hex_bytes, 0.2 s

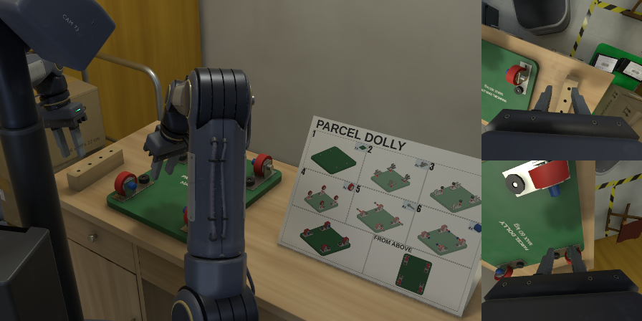R -191 679 1137, -32 92 24, -73 -8 -68, 30. L -424 683 1242, 18 98 -12, -91 21 36, 38. Base. Camera 1550, -1 50 87, 100 2 0

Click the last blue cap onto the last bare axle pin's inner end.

9DD6F66948438C6A5D8A9849A197AD68E7856728B1800800800
